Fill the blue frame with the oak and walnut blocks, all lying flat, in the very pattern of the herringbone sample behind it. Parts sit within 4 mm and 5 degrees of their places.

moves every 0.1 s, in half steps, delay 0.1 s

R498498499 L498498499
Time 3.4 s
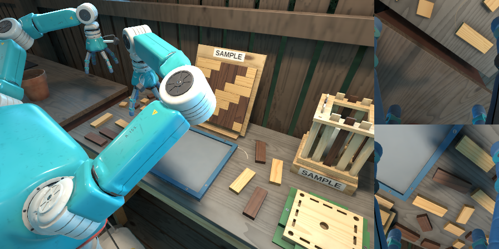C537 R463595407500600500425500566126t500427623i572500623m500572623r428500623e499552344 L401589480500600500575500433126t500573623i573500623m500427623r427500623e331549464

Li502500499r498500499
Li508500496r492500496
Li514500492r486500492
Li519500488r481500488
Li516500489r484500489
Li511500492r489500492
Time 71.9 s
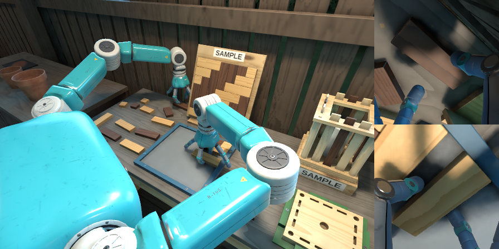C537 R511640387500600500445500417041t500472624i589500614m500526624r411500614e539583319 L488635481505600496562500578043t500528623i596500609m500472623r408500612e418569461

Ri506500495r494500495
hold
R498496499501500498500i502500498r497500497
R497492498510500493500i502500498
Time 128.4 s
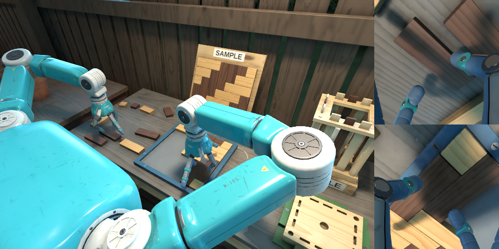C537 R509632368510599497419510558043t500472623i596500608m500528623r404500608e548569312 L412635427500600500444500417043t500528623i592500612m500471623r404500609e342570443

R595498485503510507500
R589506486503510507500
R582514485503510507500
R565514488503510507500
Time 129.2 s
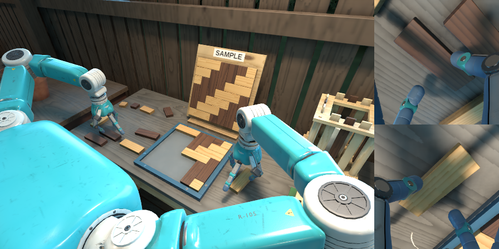C537 R540635363500600501428499569043t500472623i596500608m500528623r404500608e553575291 L412635427500600500444500417043t500528623i592500612m500471623r404500609e342570443

hold
hold
L498520499
L498540499
L498538499
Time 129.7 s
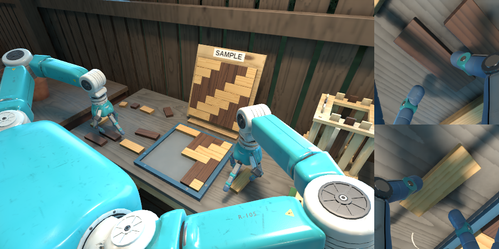C537 R540635363500600501428500569043t500472623i596500608m500528623r404500608e553575291 L412637427500600500444500417043t500528623i592500612m500471623r404500609e342571443

L501524498
L501510498
L498502499502500501500
Li505500496
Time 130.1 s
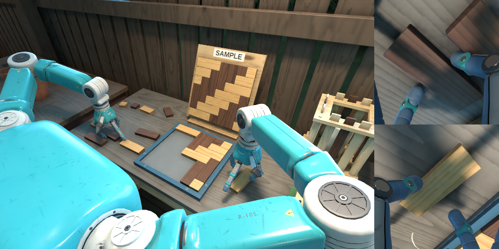C537 R540635363500600501428500569043t500472623i596500608m500528623r404500608e553575292 L412643427500600500444500417043t500528623i592500612m500471623r404500609e343574444

Lt500496500m500504500
Li503500497m500505500
Lt500496500m500505500
Lt500495500m500505500
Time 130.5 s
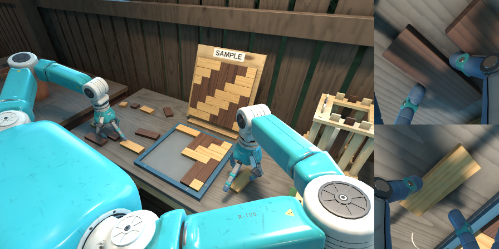C537 R540635363500600501428500569043t500472623i596500608m500528623r404500608e553575292 L412643427500600500444500417038t500526623i595500610m500474623r404500609e343574444

Lm500505500
Lt500499500m500503500
Lt500498499i501500499m500505498r501500501
Li501500500r502500502
Lt500496499i499500501m500506498r503500503
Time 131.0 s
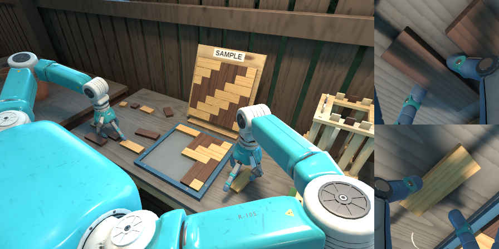C537 R540635363500600501428500569043t500472623i596500608m500528623r404500608e553575292 L412643427500600500444500417033t500523623i594500611m500477624r404500609e343574444

hold
Lt500495499r503500502
Li498500502
hold
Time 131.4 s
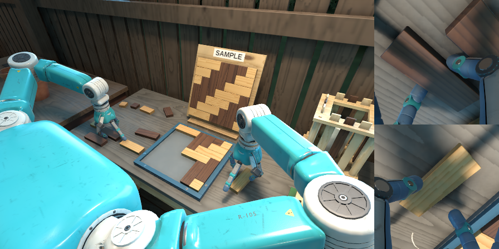C537 R540635363500600501428500569043t500472623i596500608m500528623r404500608e553575292 L412643427500600500444500417032t500523623i594500611m500477624r408500612e343574444

L498494499r503500502
L498480499
L501464498500498500500
L514458495500484500500
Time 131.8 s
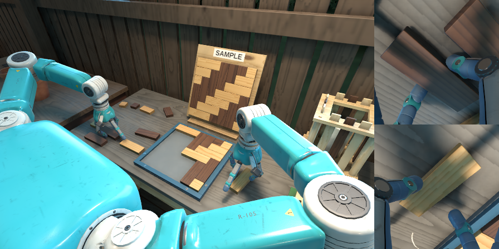C537 R540635364500600501428500569043t500472623i596500608m500528623r404500608e553575292 L412641427500600500444500417032t500522624i592500612m500477624r410500614e343573444

L527462493500470500500
L543464489500464500500e548476505
L555466485500462500500e561478507
Re499494502 L567476482500462500500e573488511
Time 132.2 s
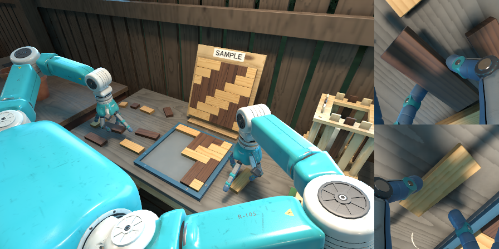C537 R540635364500600501428500569043t500472623i596500608m500528623r404500608e553575292 L419633426500600500464500407032t500522624i592500612m500477624r411500614e349569444

L570490481501464498500e577492509
R500496500 L572498483501462498500
L573498481500462500500
L571496480500464500500
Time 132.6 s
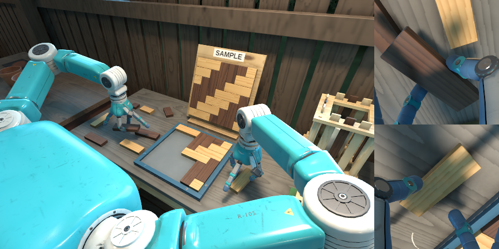C537 R540635363500600501428500569043t500472623i596500608m500528623r404500608e553574292 L435631422500600500492500400032t500522624i592500612m500477624r411500614e366567446

L570496481501464498500
L570498481501462498500
L570498481501462498500
L570496481501462498500
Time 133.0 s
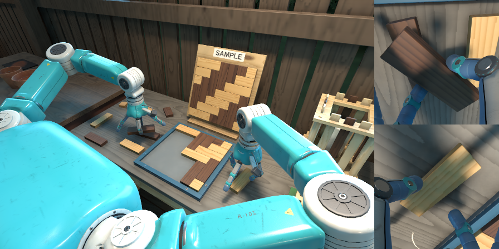C537 R540635364500600501428500569043t500472623i596500608m500528623r404500608e553574292 L451631418499600500520500402032t500522624i592500612m500477624r411500614e383567445

L570496481500464497500e566494476
L571496480500464497500
L571498480500462500500
L570500481500462500500
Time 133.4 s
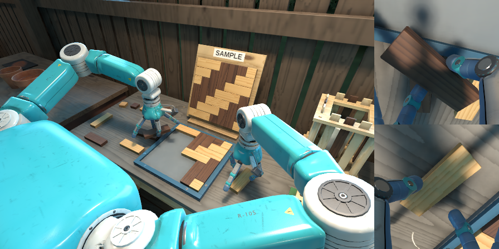C537 R540635363500600501428500569043t500472623i596500608m500528623r404500608e553574292 L467631414500600500547500412032t500522624i592500612m500477624r411500614e398566439

L570500481501464498500
L567504482501464498500
L562508483501462498500
L549506486501462498500
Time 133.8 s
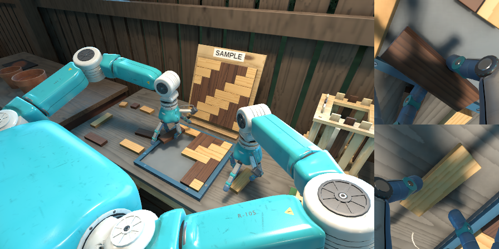C537 R540635364500600501428500569043t500472623i596500608m500528623r404500608e553574292 L484633410500600500573500432032t500522624i592500612m500477624r411500614e415569430

L534502490501466498500
L516500494500480500500
L504498498
hold
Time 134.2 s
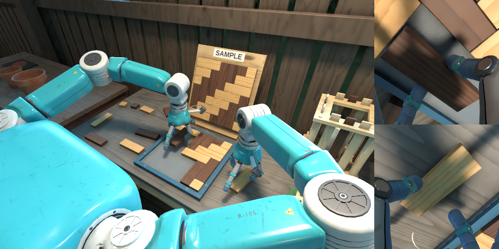C537 R540635364500600501428500569043t500472623i596500608m500528623r404500608e553574292 L489634409500600500583500445032t500522624i592500612m500477624r411500614e419569426

L498496499500500497500
hold
L498498499500500500500
hold
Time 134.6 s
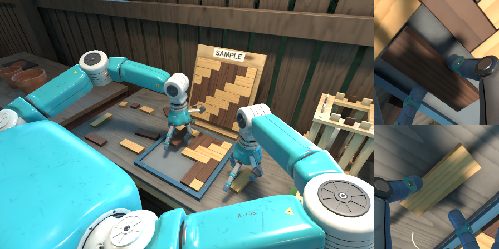C537 R540635364500600501428500569043t500472623i596500608m500528623r404500608e553574292 L489634409501600500583499445032t500522624i592500612m500477624r411500614e419569427

L498500499
L498514499
L496530499
L499528502
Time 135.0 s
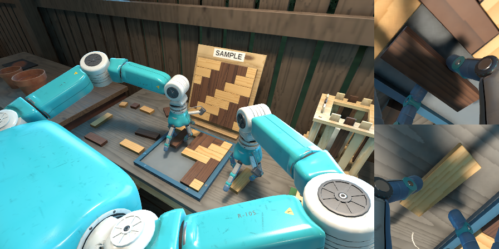C537 R540635364500600501428500569043t500472623i596500608m500528623r404500608e553574292 L489636409500600500583500445032t500522624i592500612m500477624r411500614e419570427

L502518504
L502510501508500496500
L498506499513500492500t500497499m500504499
L497500498509500494500t500499500m500501500
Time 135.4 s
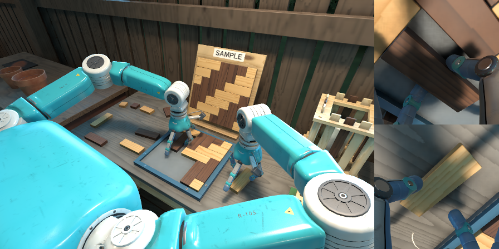C537 R540635364500600501428500569043t500472623i596500608m500528623r404500608e553574292 L489641409502600503583500444032t500522624i592500612m500477624r411500614e420573427

L498498499t500501500m500499500
Lt500502500m500498500
Lt500504500m500497500
Lt500505500m500496500
Li502500498m500496499r496500497
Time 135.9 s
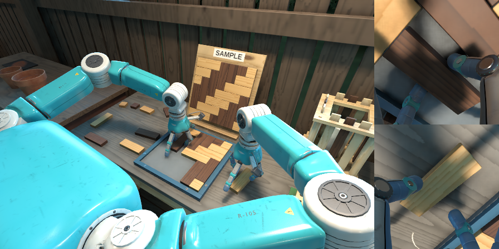C537 R540635364500600501428500569043t500472623i596500608m500528623r404500608e553574292 L489641409504600506583500444036t500525624i592500612m500475624r411500614e419572427

Lt500502499i503500497r495500496
Lm500499499r494500496
Li503500497r496500497
L498496499500500497500r497500498
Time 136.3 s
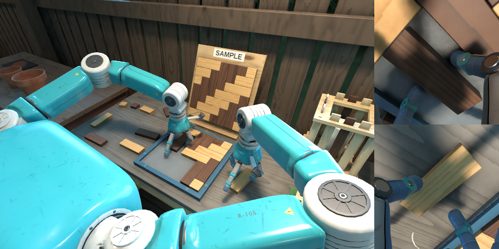C537 R540635364500600501428500569043t500472623i596500608m500528623r404500608e553574292 L489641409504600506583500444043t500528623i594500610m500472623r407500611e419572427

L497490500493500490500
L496484499487500481500r499500499
L498486499485500477500e461498531
R498500499 L504488495486500478500
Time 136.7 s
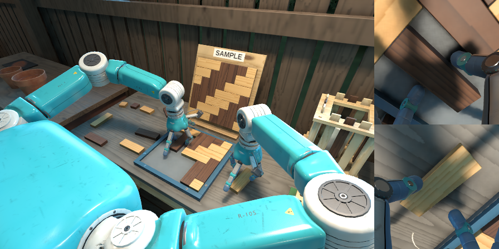C537 R540635364500600501428500569043t500472623i596500608m500528623r404500608e553574292 L489640409511599501583491445043t500528623i596500609m500472623r404500609e415571431

R500518497 L515492489
R500536497499500502500t500505500m500495500 L524496483498500496500r498500498
R500536497t500506500 L523498482
R500524500t500506500m500495500 L514498491
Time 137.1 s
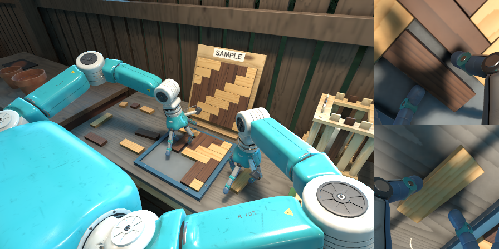C537 R540639363500600500428500569041t500473623i596500608m500527623r404500608e554576292 L492638407521598495581479446043t500528623i596500609m500472623r405500610e413572432

R497510500t500506500m500494500 L505496496
Rt500502499m500498499
Rt500504498i498500502m500495498r502500502
Rt500503498i495500504r505500504
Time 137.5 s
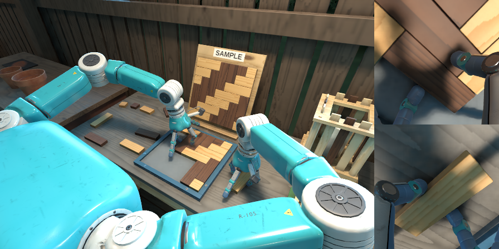C537 R540643363499600500428499569033t500478624i596500608m500524624r404500608e554577292 L494638406521598494581479446044t500528623i596500609m500471623r405500610e415572431

hold
hold
R500478497i496500503r504500503 L496484499501500508500m500501500
R498462499500502500500 L492472504504498515500
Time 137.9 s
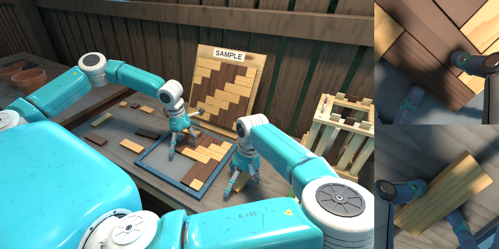C537 R540643363499600500428499569032t500478623i592500612m500523623r409500612e554577293 L494638406521598494581479446044t500528623i596500609m500471623r405500610e415572431

R489460502500516500500 L485470514503484512500
R478466506500530500500 L477474528503468507500
R465466511500536500500 L466478544501462506500
R455466514501536498500e493478520 L459482554500462503500
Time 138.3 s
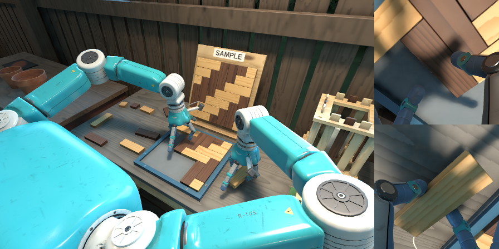C537 R538636364499600500436500577032t500478623i589500614m500523623r411500614e553575293 L491633410513599498589487456043t500528623i596500609m500472623r405500610e415569430

R448476517501536498500e492478529 L455488559500462503500
R443486518500536500500 L454494560499462504500
R443494518500536500500 L455498559499464504500
R442498519500536500500 L455498559500464503500
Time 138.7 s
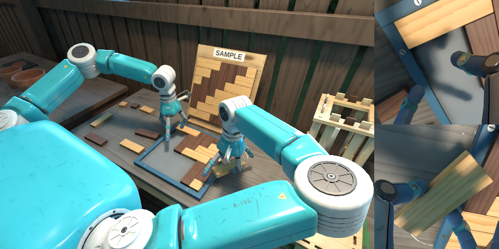C537 R527631368500600500460500592032t500478623i589500614m500523623r411500615e552571299 L482631423510599501598490483043t500528623i596500609m500472623r405500610e406565435

R442496519502536501500 L455496559499464502500
R442496519502536501500 L455496559498462503500
R444498519500536500500 L455498559499462504500
R443498518500538500500 L454496560500462503500
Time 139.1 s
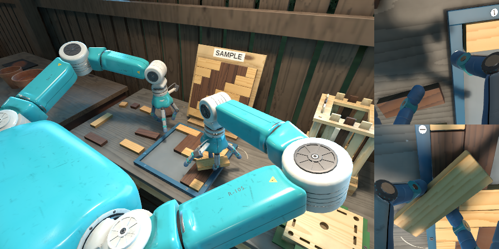C537 R513631373500600501489499599032t500478623i589500614m500523623r411500615e549569311 L471631438507600503599493515043t500528623i596500609m500472623r405500610e394565440

R443496518500536500500e478484544 L454496560499464502500e463494510
R442498519500536500500 L455496559498464503500
R442500519502536501500 L455496559498462503500
R444504519502536501500 L455498559498462503500
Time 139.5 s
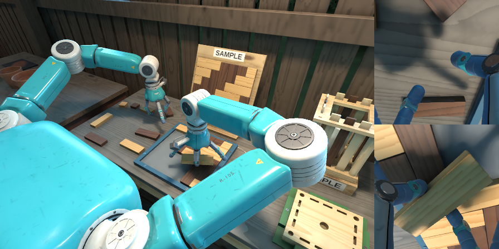C537 R502631377500600500514500599032t500478623i589500614m500523623r411500615e545567319 L462631450504600503592495539043t500528623i596500609m500472623r405500610e388564442

R446506517500536500500 L455500559499464502500
R448506517500538500500 L457502560499464502500
R459504512500538500500 L458508558496462502500
R471502509502534501500 L461512551496462502500
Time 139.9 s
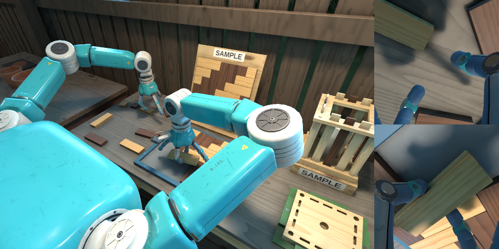C537 R489633381500600500544500590032t500478623i589500614m500523623r411500615e538566330 L451632465501600502575498566043t500528623i596500609m500472623r405500610e381566445

R485498504502520501500 L469512539499462502500
L477508528499466502500
L491502513498480499500
R501498498500500500500 L498500503
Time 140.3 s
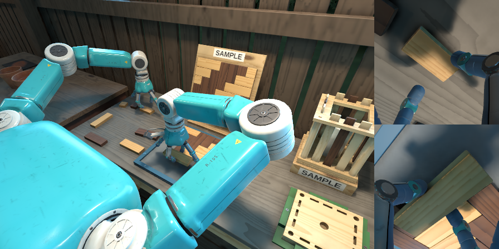C537 R486633382499600500555500584032t500478623i589500614m500523623r411500615e537565331 L445635472500600500556500583043t500528623i596500609m500472623r405500610e379568446

L498498499
hold
R498496499
hold
R498506499
R498526499501500498500
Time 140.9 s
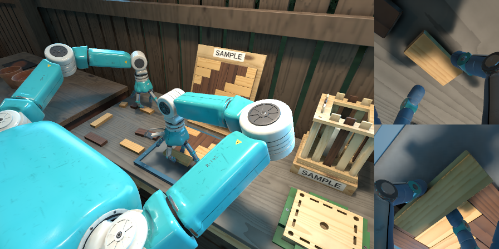C537 R486633382499600500555500584032t500478623i589500614m500523623r411500615e537565331 L445635473501600500554500584043t500528623i596500609m500472623r405500610e378568446

R500532497e499512509
R504524495e500506503
R504512495498500496500
R500506497493500490500
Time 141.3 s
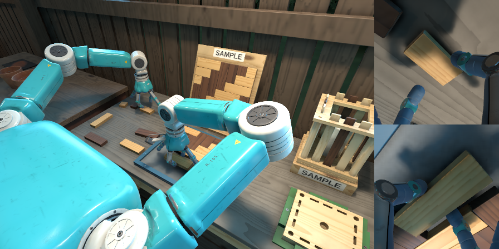C537 R486639382500600501555499584032t500478623i589500614m500523623r411500615e537567332 L445635473501600500554500584043t500528623i596500609m500472623r405500610e378568446

R498502499493500490500t500501499m500498499
R500500500496500495500t500499500m500499500
R500498497500500497500t500499500m500502500
Rt500497500m500503500
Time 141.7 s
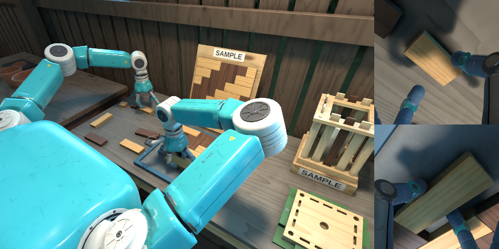C537 R487641382506600497555500584034t500477623i589500614m500524623r411500615e535567336 L445635473501600500554500584043t500528623i596500609m500472623r405500610e378568446

Rt500496500m500504500
Rt500496500m500504500
Ri502500498m500503500r498500498
hold
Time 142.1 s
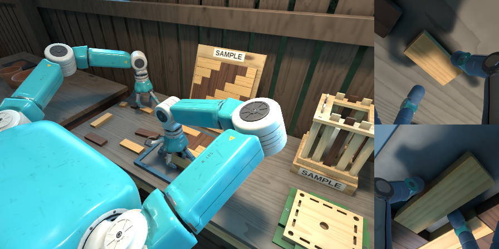C537 R487641381506600497555499584040t500473623i589500614m500526623r411500615e535567336 L445635473501600500554500584043t500528623i596500609m500472623r405500610e378568446

R498494499507500497500
R497488498517500490500m500502500r498500499
R496484499521500485500i502500499r498500499
R499486502521500485500i503500498r497500498
